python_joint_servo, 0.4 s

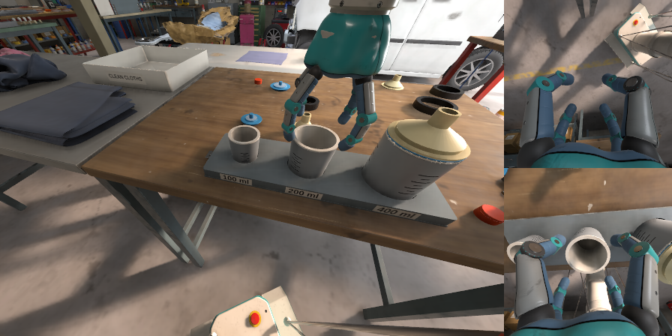R joints 75 62 -81 132 -99 78 81, 325 -207 108, 0 1 -100, -100 -9 0, 85, tips 0 -49 123, 49 0 123, 0 49 123, -54 0 123. L joints 79 96 -74 126 -77 82 -44, 350 380 217, 0 0 -100, 0 -100 0, 58, tips 0 35 123, 35 0 123, 0 -36 123, -36 0 123. Torso joints 502. Base. Head -21 46. Camera 151 -29 246, 65 -25 -72, -36 -93 0
right.servo_j([1.305, 1.088, -1.420, 2.310, -1.728, 1.356, 1.416])
right.gripper.move(0.085)
right.move_thumb(0.000, -0.049, 0.123)
right.move_index(0.049, 0.000, 0.123)
right.move_middle(0.000, 0.049, 0.123)
right.move_ring(-0.054, 0.000, 0.123)
left.servo_j([1.374, 1.677, -1.294, 2.191, -1.351, 1.434, -0.766])
left.gripper.move(0.058)
left.move_thumb(0.000, 0.035, 0.123)
left.move_index(0.035, 0.000, 0.123)
left.move_middle(0.000, -0.036, 0.123)
left.move_ring(-0.036, 0.000, 0.123)
torso.move(0.502)
base.move(0.000, 0.000, 0.000)
head.move(-0.367, 0.804)

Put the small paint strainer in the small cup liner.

right.servo_j([1.354, 1.113, -1.374, 2.326, -1.642, 1.389, 1.409])
right.move_index(0.050, 0.000, 0.123)
right.move_middle(0.000, 0.050, 0.123)
right.move_ring(-0.050, 0.000, 0.123)
left.move_thumb(0.000, 0.035, 0.124)
left.move_middle(0.000, -0.035, 0.123)
left.move_ring(-0.036, 0.000, 0.124)
